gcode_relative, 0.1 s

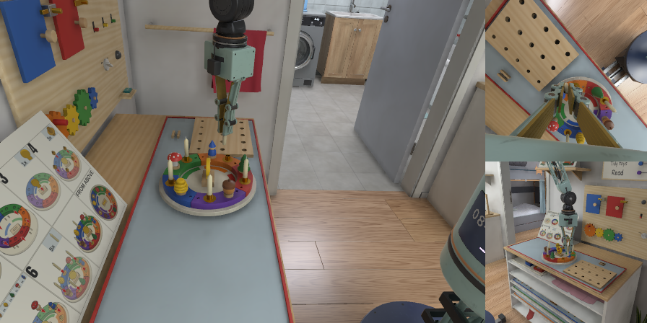R 653 -436 142, 2 -2 -100, -64 77 -3, 10. Base. Camera 669 435 557, -7 -85 -52, -100 5 6

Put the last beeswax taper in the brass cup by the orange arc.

G91 G1 X-1.8 Y7.7 Z-1.2 A0.0 B0.0 C0.0 S5.9
